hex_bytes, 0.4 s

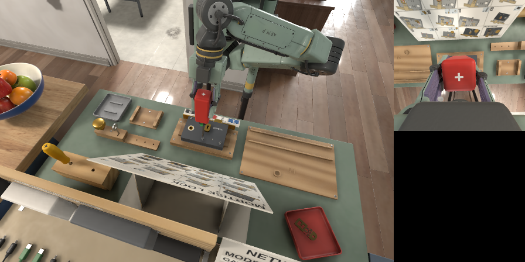R 10 456 377, -9 96 -28, -95 1 32, 43. Base. Camera 687, -2 84 54, 100 2 0

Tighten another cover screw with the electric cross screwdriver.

7F57FD860800800800C04800800800
